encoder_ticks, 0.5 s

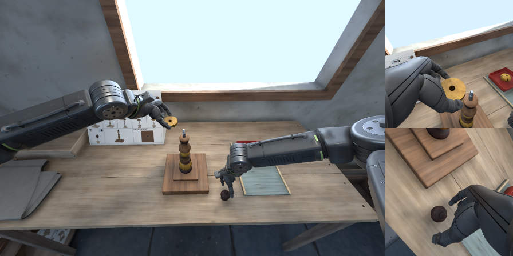R joints 93 37 -125 111 71 -55 66, 418 -137 853, -47 -12 -87, 85 21 -48, 44, tips 13 1 104, 13 78 106, 5 37 63, -8 34 56, -18 32 50. L joints 86 52 -78 117 68 -55 81, 529 77 1112, -1 -57 -82, -100 2 0, 29, tips 13 -11 104, 12 -69 105, 5 -37 56, -8 -35 50, -18 -34 45. Torso joints 756. Base. Head 0 42. Camera 138 0 1433, 74 0 -67, 0 -100 0
3110,2474,623,3307,2854,1426,2798,44,13,1,104,13,78,106,5,37,63,-8,34,56,-18,32,50,3022,2644,1160,3377,2817,1421,2966,29,13,-11,104,12,-69,105,5,-37,56,-8,-35,50,-18,-34,45,756,0,0,2048,2047,2525

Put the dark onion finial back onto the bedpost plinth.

3063,2454,617,3264,2822,1452,2805,27,13,14,104,13,67,106,5,37,63,-9,34,56,-17,32,50,3020,2589,1156,3372,2774,1401,3018,14,13,-18,104,13,-63,105,5,-37,56,-8,-35,50,-17,-34,46,756,0,0,2048,2047,2526
